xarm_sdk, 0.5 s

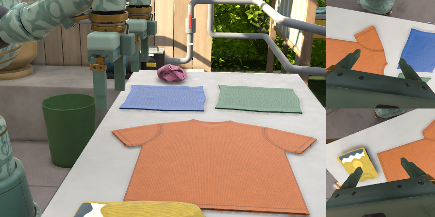R 474 -242 1024, 0 0 -100, 0 100 0, 110. L 438 150 993, 0 0 -100, 0 100 0, 110. Base. Camera 712 -1006 1269, -17 93 -33, 98 18 0
right.set_servo_cartesian([474.1, -242.1, 1023.7, 180.0, 0.0, -180.0])
right.set_gripper_position(850)
left.set_servo_cartesian([438.3, 149.7, 992.9, 180.0, -0.1, -180.0])
left.set_gripper_position(850)
base.move(0.0, 0.0, 0.0)

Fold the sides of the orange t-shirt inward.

right.set_servo_cartesian([473.7, -242.0, 1007.1, 180.0, 0.0, -180.0])
left.set_servo_cartesian([438.6, 149.3, 977.1, 180.0, -0.1, -180.0])
